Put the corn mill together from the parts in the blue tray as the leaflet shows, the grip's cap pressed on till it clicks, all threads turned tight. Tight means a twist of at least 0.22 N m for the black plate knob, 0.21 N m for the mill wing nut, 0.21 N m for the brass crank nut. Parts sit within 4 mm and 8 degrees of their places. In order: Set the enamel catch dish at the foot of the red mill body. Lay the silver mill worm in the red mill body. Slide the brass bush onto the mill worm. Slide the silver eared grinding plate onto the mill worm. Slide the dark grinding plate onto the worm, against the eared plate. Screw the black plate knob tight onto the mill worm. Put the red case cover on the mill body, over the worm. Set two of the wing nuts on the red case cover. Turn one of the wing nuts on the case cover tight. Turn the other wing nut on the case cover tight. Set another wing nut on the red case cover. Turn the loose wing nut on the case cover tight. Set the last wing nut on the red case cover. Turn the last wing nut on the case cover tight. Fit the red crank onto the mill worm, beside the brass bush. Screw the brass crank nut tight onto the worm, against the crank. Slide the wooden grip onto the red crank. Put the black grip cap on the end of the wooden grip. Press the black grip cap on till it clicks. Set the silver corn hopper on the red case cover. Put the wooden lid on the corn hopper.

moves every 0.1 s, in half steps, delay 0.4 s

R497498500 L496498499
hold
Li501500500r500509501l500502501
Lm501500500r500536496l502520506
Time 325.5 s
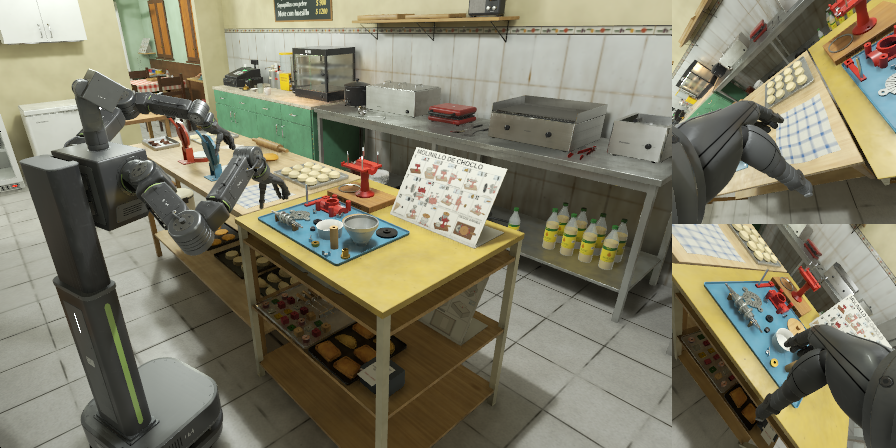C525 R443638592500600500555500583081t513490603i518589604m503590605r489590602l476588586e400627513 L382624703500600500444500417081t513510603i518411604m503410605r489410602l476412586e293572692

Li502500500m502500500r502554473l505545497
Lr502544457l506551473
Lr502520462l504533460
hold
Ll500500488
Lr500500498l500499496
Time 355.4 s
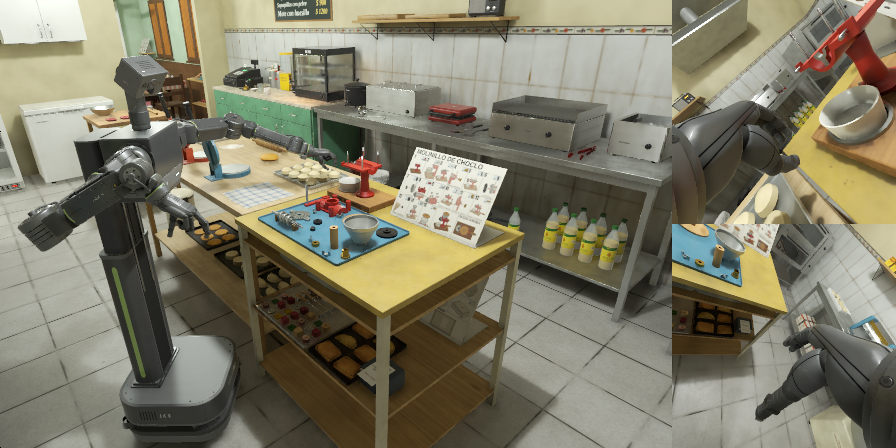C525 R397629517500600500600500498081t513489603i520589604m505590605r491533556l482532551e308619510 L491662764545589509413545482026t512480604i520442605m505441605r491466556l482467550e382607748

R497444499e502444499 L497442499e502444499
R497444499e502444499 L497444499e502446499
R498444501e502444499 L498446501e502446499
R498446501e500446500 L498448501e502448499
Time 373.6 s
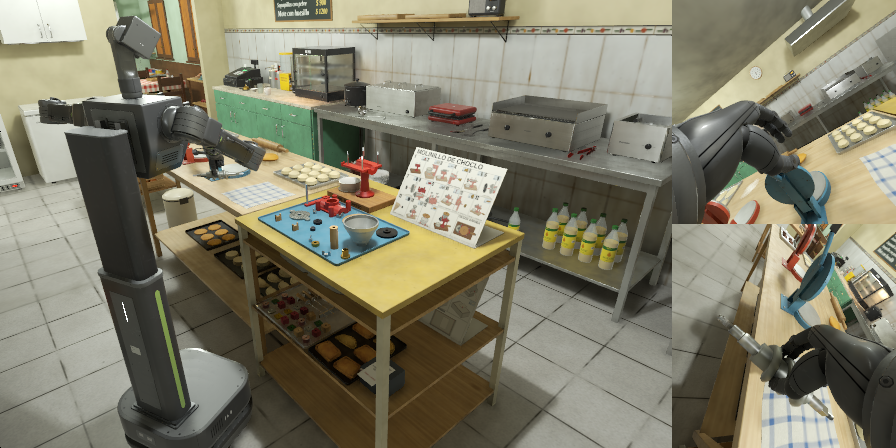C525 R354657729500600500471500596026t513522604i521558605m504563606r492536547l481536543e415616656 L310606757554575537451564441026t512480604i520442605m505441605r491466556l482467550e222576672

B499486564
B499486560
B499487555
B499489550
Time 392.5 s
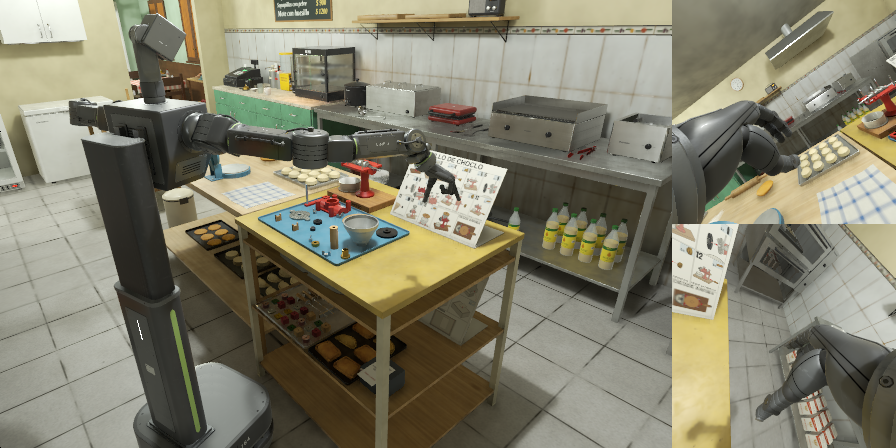C525 R574626550503600496600497495061t512489603i513589604m505537562r492534556l482533550e479577524 L367606731560575526440564452026t512480604i520442605m505441605r491466556l482467550e266575670

B503495473
B503493463
B504491454
B504489447
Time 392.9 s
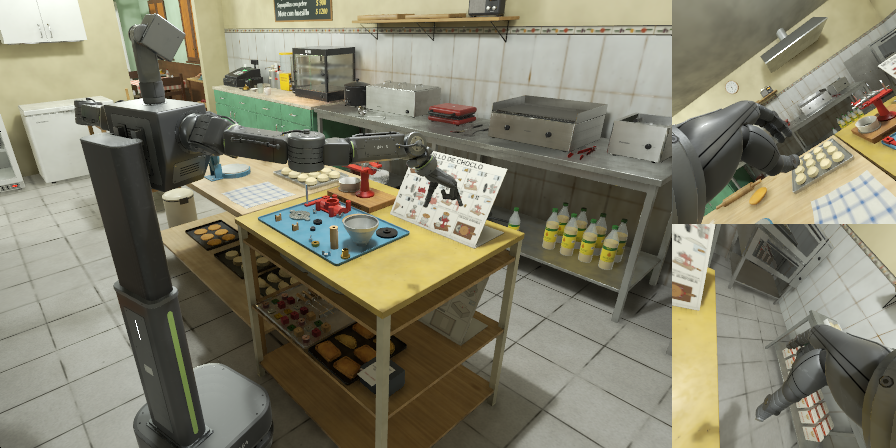C525 R574626544503600496600497493061t512489603i513589604m505537562r492534556l482533550e478578522 L371606731561575524439564453026t512480604i520442605m505441605r491466556l482467550e268575671

B505487440
B506486433
B506486428
B506485424
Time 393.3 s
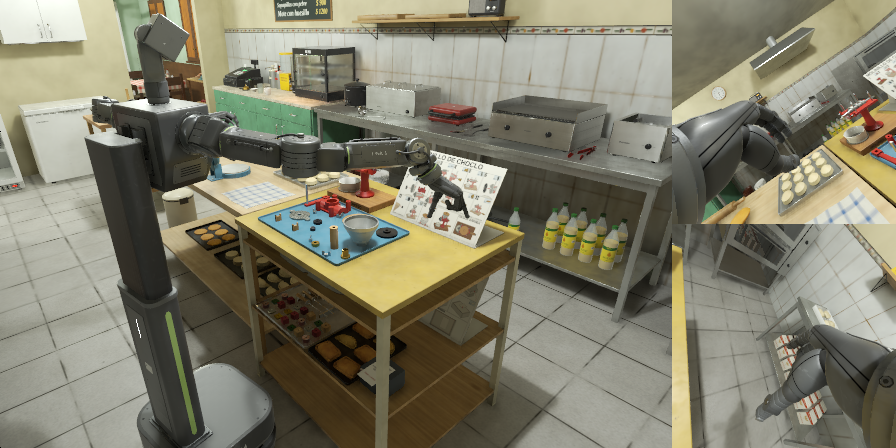C525 R572626520502600496598497482061t512489603i513589604m505537562r492534556l482533550e475577508 L391606728564575517435564460026t512480604i520442605m505441605r491466556l482467550e282575679

B506484422
B506484420
B506484420
B506484421
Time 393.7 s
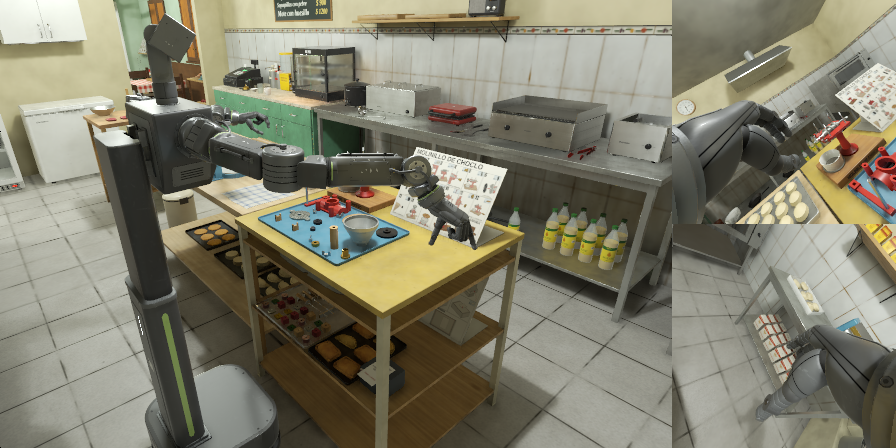C525 R564626477501600495593497463061t512489603i513589604m505537562r492534556l482533550e466577484 L427606716566575504428564474026t512480604i520442605m505441605r491466556l482467550e311575690

B506485424
B506486428
B505487433
B505488439
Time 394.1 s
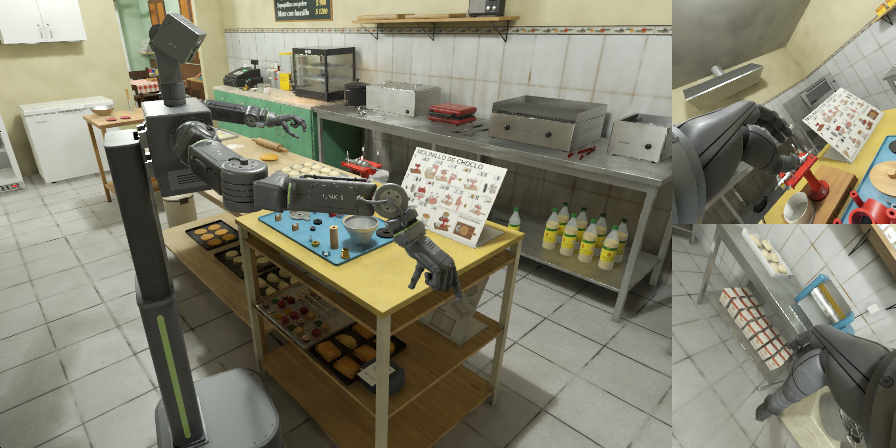C525 R538626422500600495579497439061t512489603i513589604m505537562r492534556l482533550e443577453 L471606689564575487424564494026t512480604i520442605m505441605r491466556l482467550e356575696

B505489446
B504490453
B503492462
B502495471
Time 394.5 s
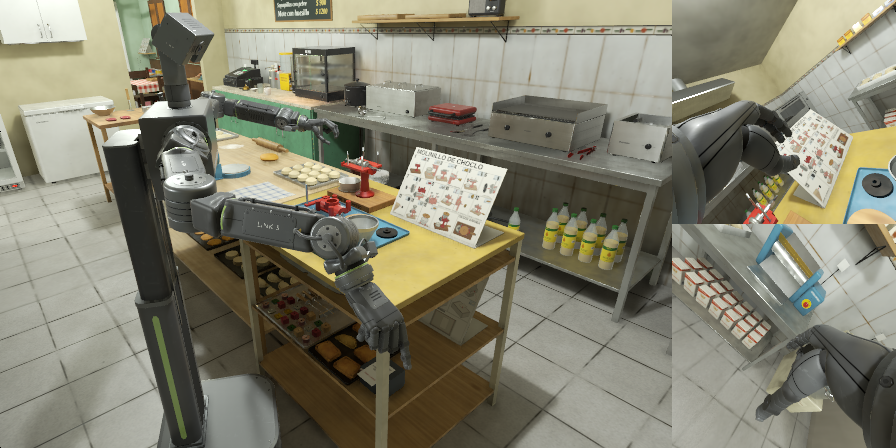C525 R507626385499600496564497424061t512489603i513589604m505537562r492534556l482533550e422577436 L499606660560575473424564511026t512480604i520442605m505441605r491466556l482467550e387575692

B502497481
B501498491
hold
hold
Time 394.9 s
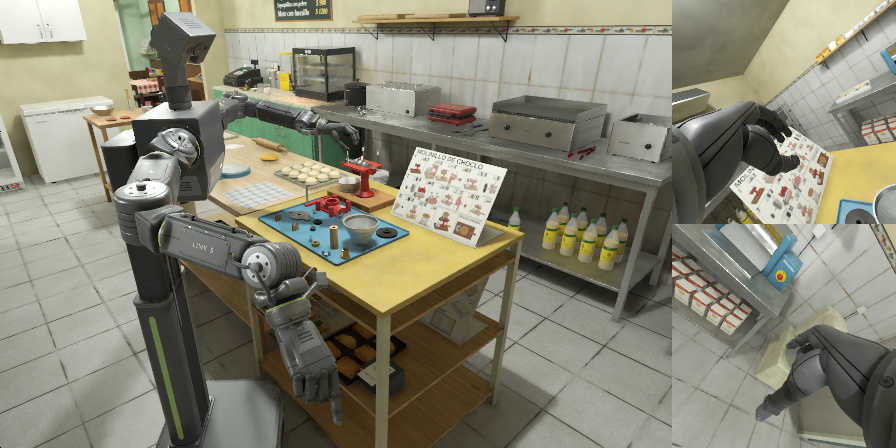C525 R487626367498600496555497416061t512489603i513589604m505537562r492534556l482533550e411577429 L513606641556575466426564520026t512480604i520442605m505441605r491466556l482467550e402575687

hold
hold
R500500511500498500500t500504501i500496501
R501502525502496499500t500509501i500491501
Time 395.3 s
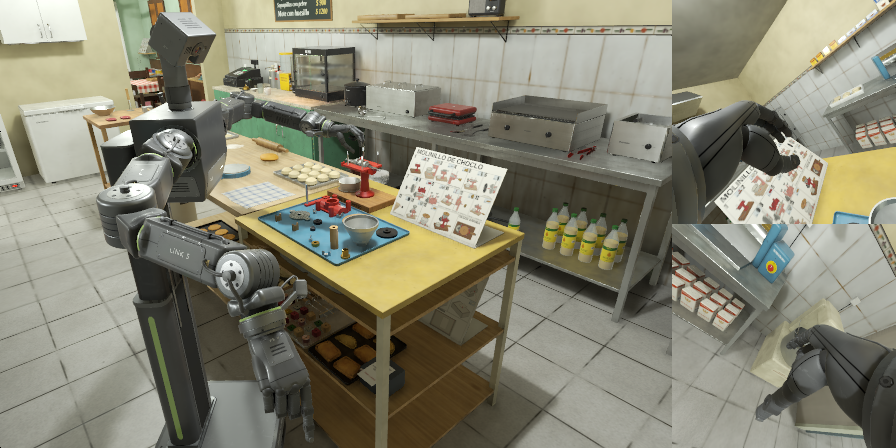C525 R480626363498600496552497414061t512489603i513589604m505537562r492534556l482533550e406577427 L516606636555575464427564523026t512480604i520442605m505441605r491466556l482467550e407575685

R502508551504492499500t500513501i500489501
R505512575504488499500t500513500i500487500
R506518602506484498500t500512500i500487500
R509522621507480497500t500512500i500487500
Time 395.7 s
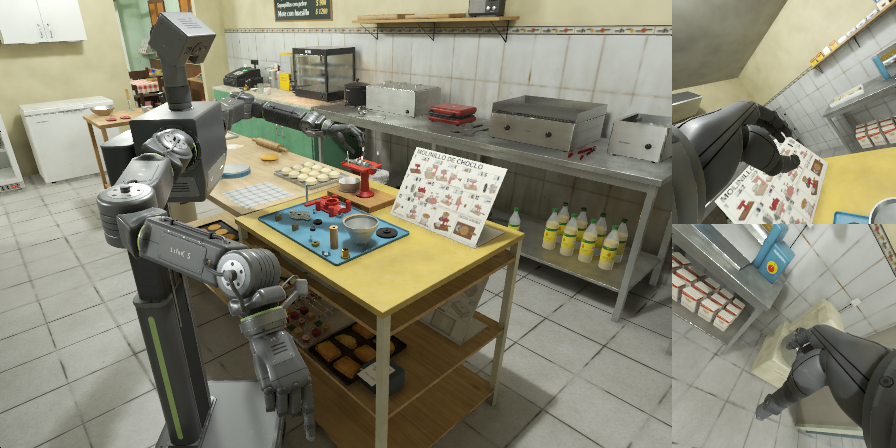C525 R480626363498600496552497415057t512491604i513586605m505537562r492534556l482533550e406577427 L516606636555575464427564523026t512480604i520442605m505441605r491466556l482467550e407575685

R510524631510478498500t500507500i500495500r500500499
R510526635512476498500t501516498i501486498m500500498r500500498l500500498
R512526636512476498500t500502500i500498500m499500500r499500500l499500500
R510526637512478498500t500501500i500497500r500500501l500500501
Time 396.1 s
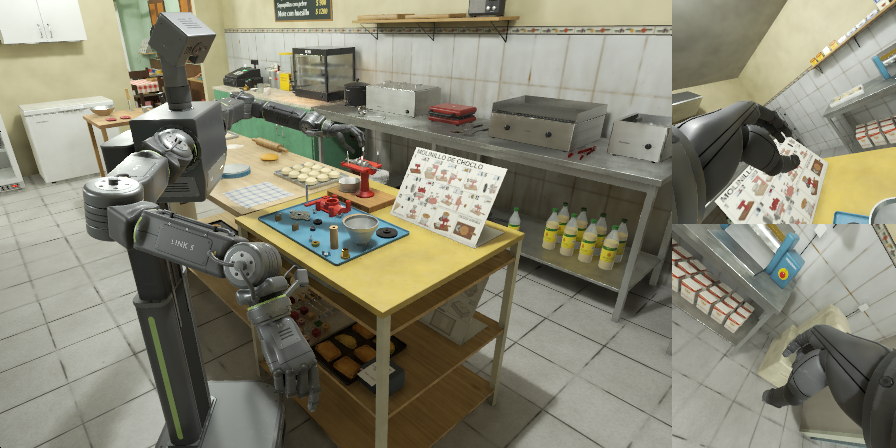C525 R482628376500600497558498418033t512507604i513570605m505537562r492534556l482533550e401574427 L516606636555575464427564523026t512480604i520442605m505441605r491466556l482467550e407575685

R512526636510478498500t500496501i500504501m500500501l500500501
R512524634509478497500
R512526634509476497500
R510526637509476497500
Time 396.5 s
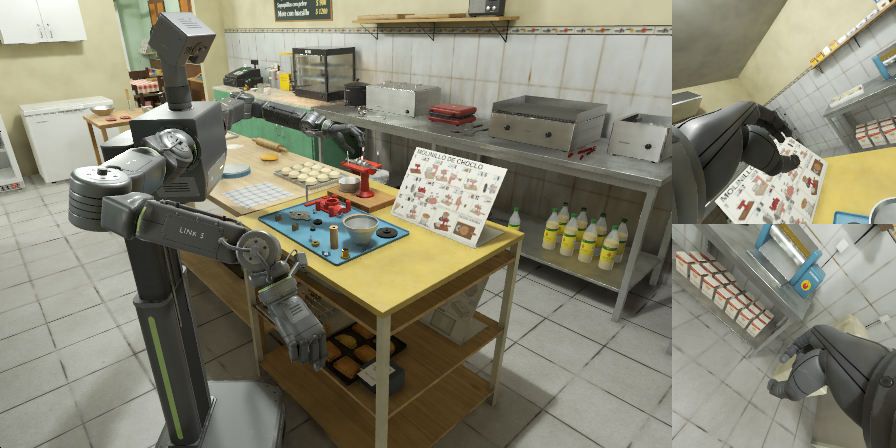C525 R484633398501600502568501427018t513518604i513561605m505537562r492533555l482533549e396569427 L516606636555575464427564523026t512480604i520442605m505441605r491466556l482467550e407575685

R510526637512476498500
R512526636512476498500
R512526634510478498500
R512526634509478497500
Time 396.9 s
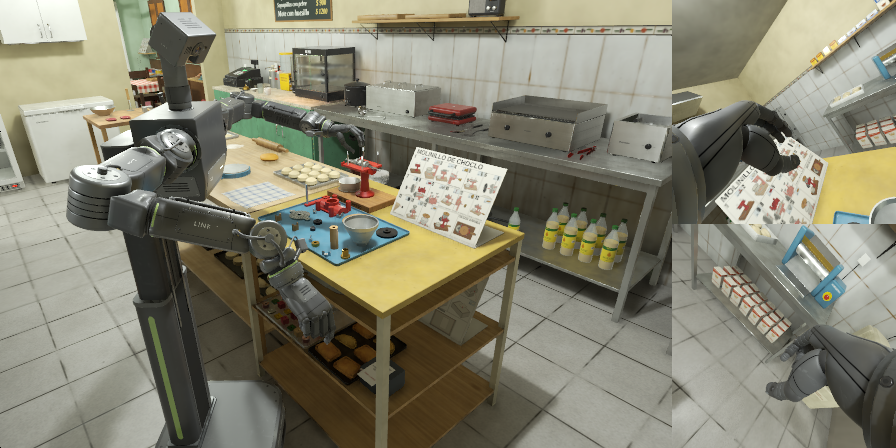C525 R486637421502600507577503436022t513515605i513563605m505537562r492534556l482533550e395569427 L516606636555575464427564523026t512480604i520442605m505441605r491466556l482467550e407575685

R512526634509478497500
R512526634509478497500
R512524634509476497500
R514524634509476497500
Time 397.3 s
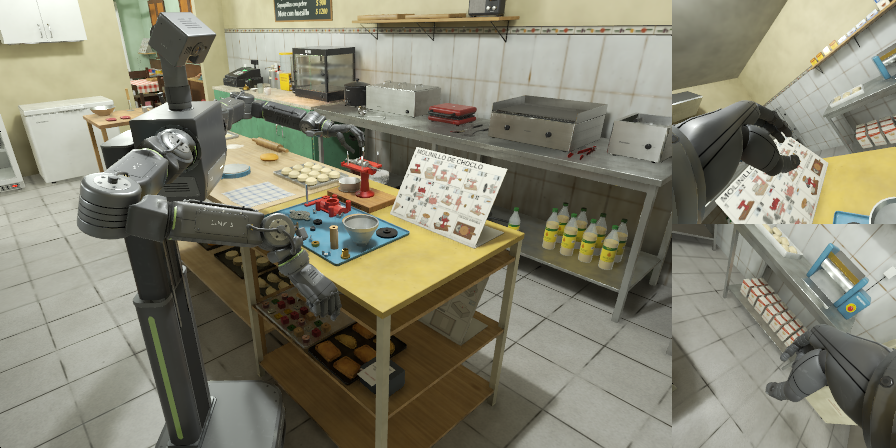C525 R489642446502599513585506448022t513515605i513563605m505537562r492534556l482533550e400574427 L516606636555575464427564523026t512480604i520442605m505441605r491466556l482467550e407575685

R514524634510478498500e563560519
R513526632510478498500
R513526632509478497500
R511526633509476497500
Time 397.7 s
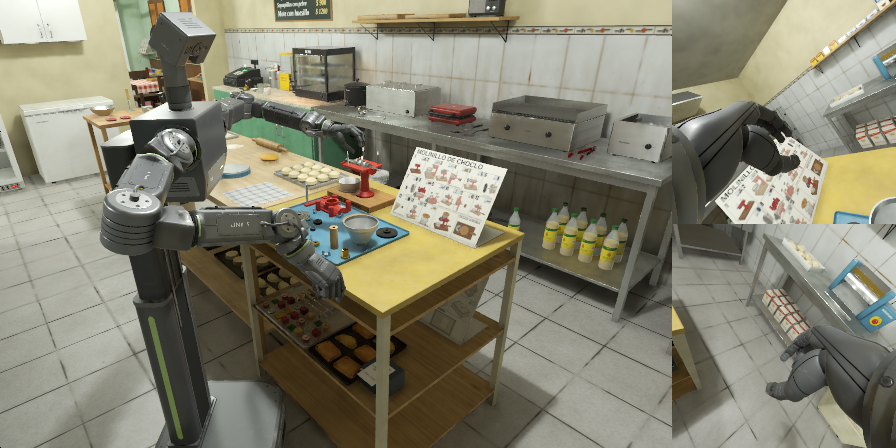C525 R491647469501598518592506460022t513515605i513563605m505537562r492534556l482533550e408583428 L516606636555575464427564523026t512480604i520442605m505441605r491466556l482467550e407575685

R512526634509478497500
R512524634509478497500
R512524634509478497500
R511526633509478497500e566562563
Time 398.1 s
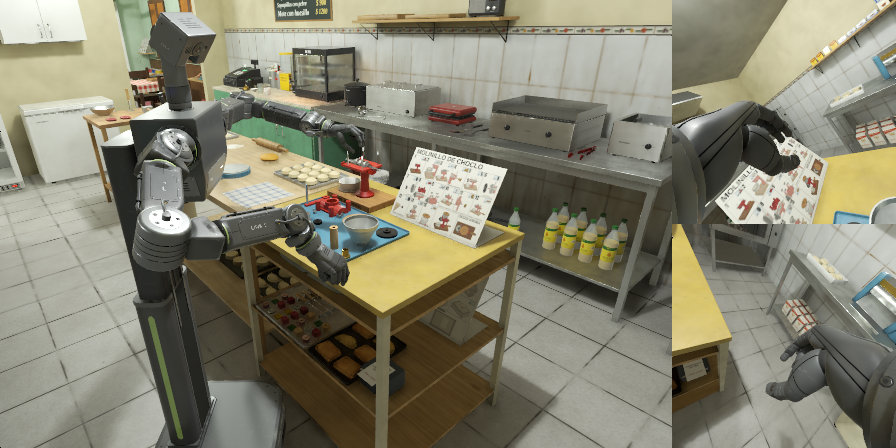C525 R494651488500597523595507471022t513515605i513563605m505537562r492534556l482533550e416591431 L516606636555575464427564523026t512480604i520442605m505441605r491466556l482467550e407575685

R511526633509478497500
R511526633509478497500
R513524632509476497500
R513524632509478497500
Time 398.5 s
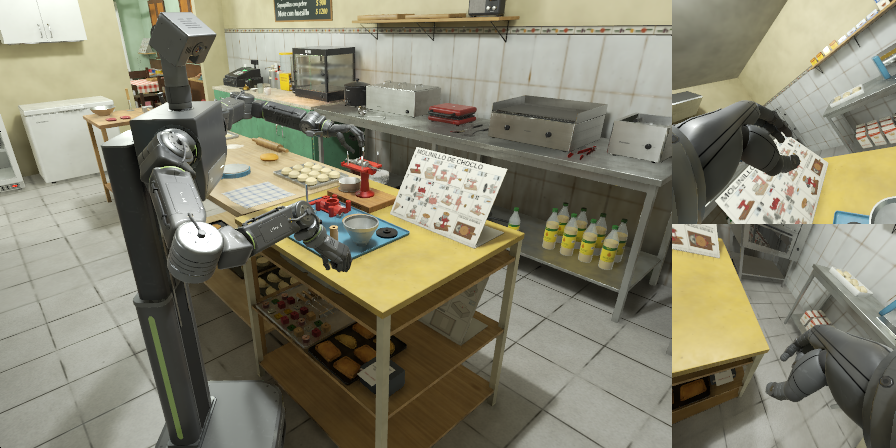C525 R496655511498596528598507484022t513515605i513563605m505537562r492534556l482533550e427603440 L516606636555575464427564522026t512480604i520442605m505441605r491466556l482467550e407575685

R513524632509478497500e552542589
R511526633509478497500e551536592
R513524632509478497500e546530594
R512526630509478497500e543528597
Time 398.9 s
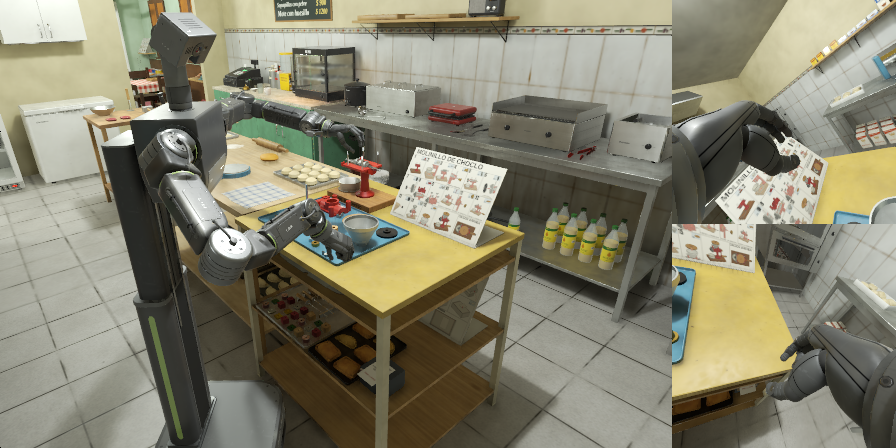C525 R498660533496595532600506497022t513515605i513563605m505537562r492534556l482533550e438613452 L516606636555575464427564522026t512480604i520442605m505441605r491466556l482467550e407576685

R512524630509478495500e538524601
R511524628509478495500e534520603
R510522618509480497500e528514598
R509520603507482497500e522508588
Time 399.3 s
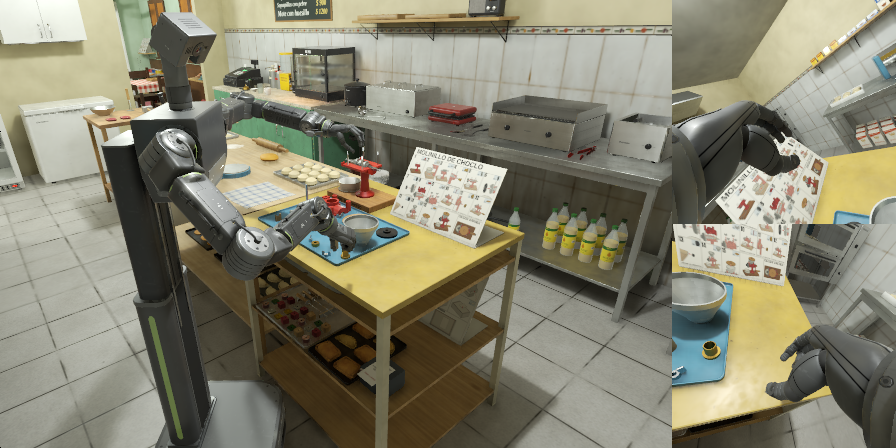C525 R501664556492593536599504511022t513515605i513563605m505537562r492534556l482533550e446620467 L516606636555575464427564523026t512480604i520442605m505441605r491466556l482467550e407575685

R507514576506488498500
R506508551505492496500
R503504525
R501502508502498499500
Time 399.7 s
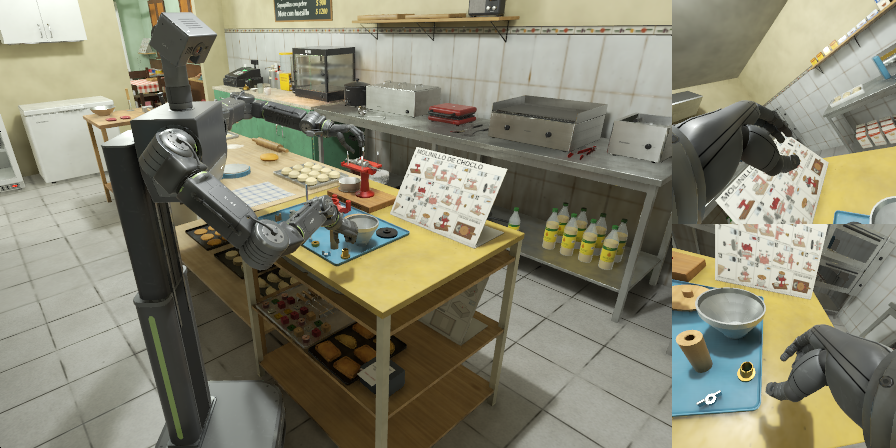C525 R503668577489591539597502523022t513515605i513563605m505537562r492534556l482533550e452623484 L516606637555575464427564522026t512480604i520442605m505441605r491466556l482467550e407575685

R498500501
hold
hold
hold
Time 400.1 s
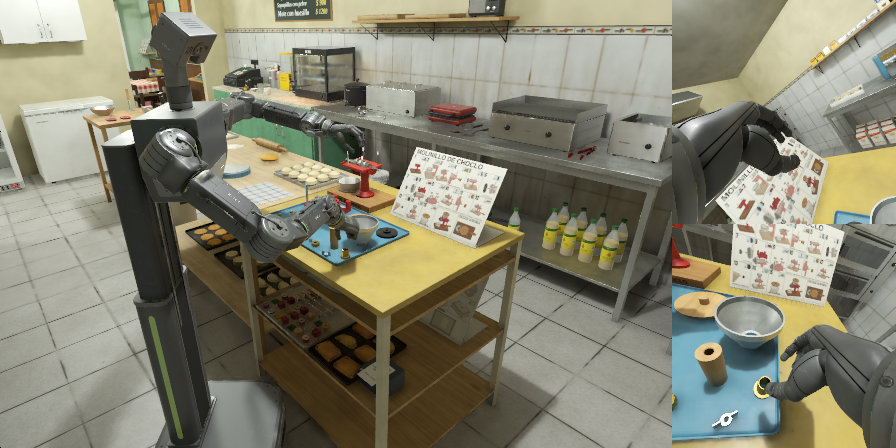C525 R504670586488591540596500528022t513515605i513563605m505537562r492534556l482533550e454624493 L516606637555575464427564522026t512480604i520442605m505441605r491466556l482467550e407575685

hold
R499498496
R497500493
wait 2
R499498496
hold
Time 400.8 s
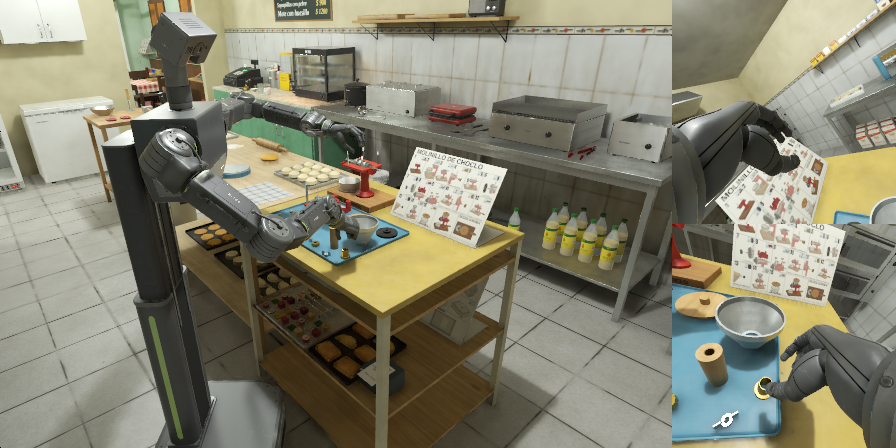C525 R504670586488591541596500528022t513515605i513563605m505537562r492534556l482533550e454624493 L516606636555575464427564522026t512480604i520442605m505441605r491466556l482467550e407575685

hold
R497506499
R496516501
R494532507499500498500
R493544509
R493552511
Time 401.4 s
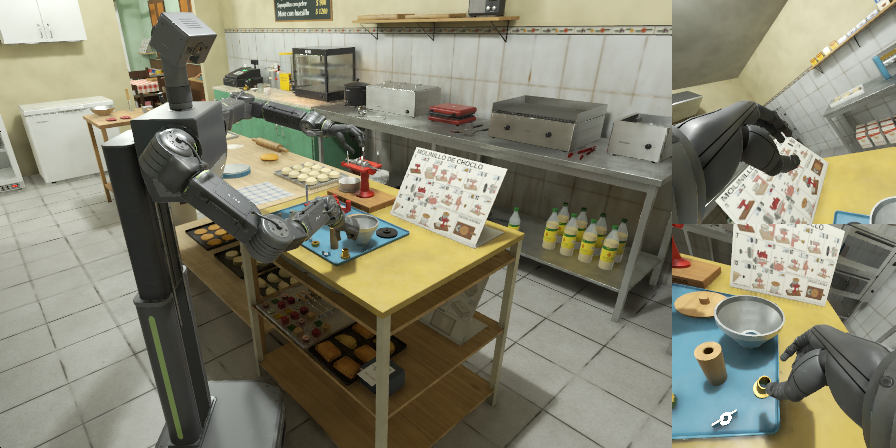C525 R504670586488591541596500528022t513515605i513563605m505537562r492534556l482533550e454624493 L516606636555575464427564522026t512480604i520442605m505441605r491466556l482467550e407575685

R495552508
R495540508
R495532504
R496522501
